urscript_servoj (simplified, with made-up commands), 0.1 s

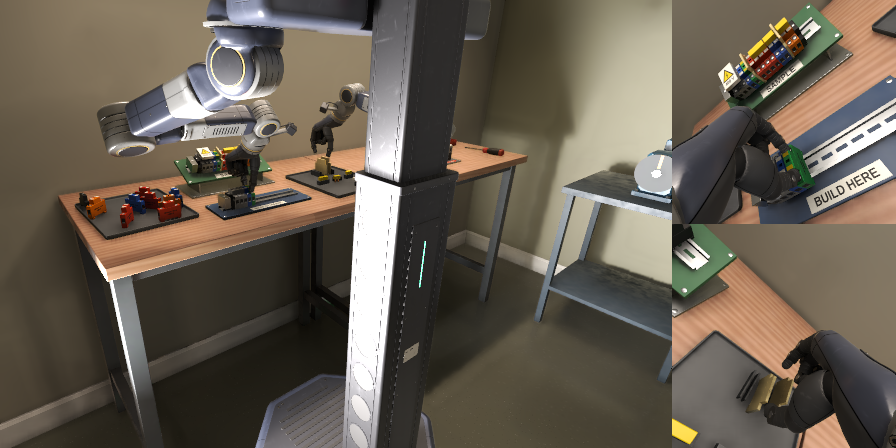R joints 69 53 -74 94 48 -66 8, 541 -324 912, 3 1 -100, 99 12 3, 32, tips 15 14 124, 15 80 125, 6 44 74, -10 40 66, -21 39 60. L joints 29 64 -105 115 20 -89 91, 416 41 884, 5 0 -100, -100 0 -5, 12, tips 15 -27 124, 15 -64 126, 7 -45 63, -10 -43 56, -22 -42 51. Torso joints 591. Base. Camera -579 570 1235, 70 -60 -39, -65 -76 3
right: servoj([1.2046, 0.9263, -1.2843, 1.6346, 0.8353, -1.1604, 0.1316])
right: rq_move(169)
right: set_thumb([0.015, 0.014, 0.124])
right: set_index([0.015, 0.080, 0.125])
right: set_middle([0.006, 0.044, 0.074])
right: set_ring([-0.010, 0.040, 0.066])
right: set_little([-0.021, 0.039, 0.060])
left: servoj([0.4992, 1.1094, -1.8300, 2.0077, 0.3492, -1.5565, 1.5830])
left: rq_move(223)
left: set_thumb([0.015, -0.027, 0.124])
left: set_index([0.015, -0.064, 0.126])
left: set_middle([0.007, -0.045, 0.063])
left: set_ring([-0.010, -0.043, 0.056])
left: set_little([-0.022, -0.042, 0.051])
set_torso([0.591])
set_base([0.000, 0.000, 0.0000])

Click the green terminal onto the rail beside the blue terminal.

right: servoj([1.2069, 0.9150, -1.2913, 1.6295, 0.8266, -1.1497, 0.1269])
right: rq_move(170)
right: set_little([-0.021, 0.040, 0.060])
left: servoj([0.4984, 1.1115, -1.8260, 2.0110, 0.3506, -1.5600, 1.5821])
left: rq_move(255)
left: set_thumb([0.015, -0.029, 0.124])
left: set_index([0.015, -0.062, 0.126])
left: set_ring([-0.010, -0.043, 0.057])
left: set_little([-0.021, -0.041, 0.051])
set_base([0.000, 0.000, 0.0001])
